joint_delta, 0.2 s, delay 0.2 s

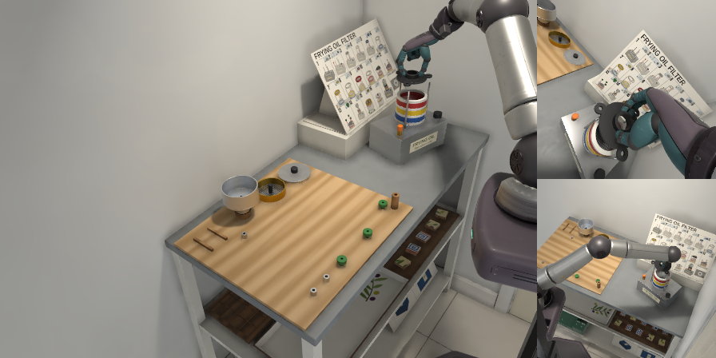R joints 65 57 -10 47 48 69 -84, 409 -577 1152, 2 0 -100, 100 0 2, 36, tips 15 21 124, 24 71 125, 5 72 125, -10 42 56, -22 42 51. Torso joints 835. Base. Camera 198 854 1769, 39 -71 -59, -90 -42 -8

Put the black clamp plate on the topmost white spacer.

R514529502458499513502485t502529492i498485497m500488496r500500500l500500500 B500500500
